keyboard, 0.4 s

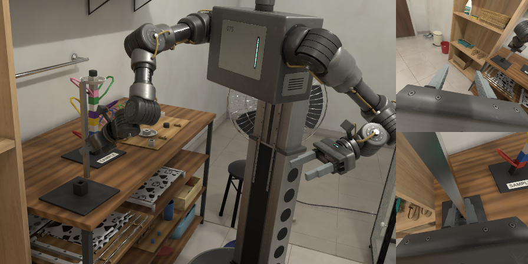R -332 537 1195, -71 62 33, 42 0 91, 14. L 299 420 906, -89 33 -32, -33 0 94, 60. Base. Camera 703, 3 35 94, 100 -8 0

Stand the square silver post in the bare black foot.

R> a12 f3 s13 j1 x14
